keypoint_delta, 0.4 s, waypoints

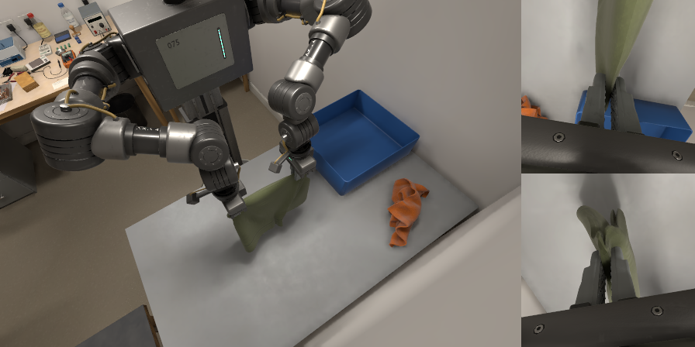R -137 686 309, 0 100 1, -51 0 86, 8. L 46 686 419, 0 100 0, -51 0 86, 8. Camera 996, -8 85 53, 100 9 0

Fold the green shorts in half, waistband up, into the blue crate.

R499498501498500504503501496 L500499501502500496498500503
